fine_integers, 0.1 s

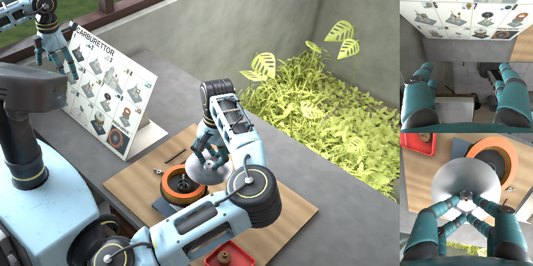R 490 -91 195, 1 -1 -100, -27 96 -1, 22, tips 19 -19 130, 19 19 131, -19 7 127, -19 -6 127. L 371 432 274, 0 0 -100, 0 -100 0, 112, tips 19 66 131, 19 -66 131, -19 -66 131, -19 66 131. Base. Camera -143 -593 1054, 55 48 -69, 69 -73 4
49050,-9092,19526,-4254,31016,-111,2166,1871,-1925,13041,1857,1861,13076,-1857,675,12693,-1857,-613,12710,37077,43227,27445,31397,1,-54,11170,1858,6608,13105,1857,-6613,13102,-1857,-6612,13102,-1857,6611,13103,0,0,0

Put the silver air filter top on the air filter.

44524,-5768,19021,-4282,31140,-52,708,1871,-876,12694,1857,185,12474,-1857,278,12447,-1857,-233,12553,37063,43244,27430,31407,1,-19,11170,1858,6609,13105,1857,-6613,13102,-1857,-6612,13102,-1857,6611,13103,-4,-8,0
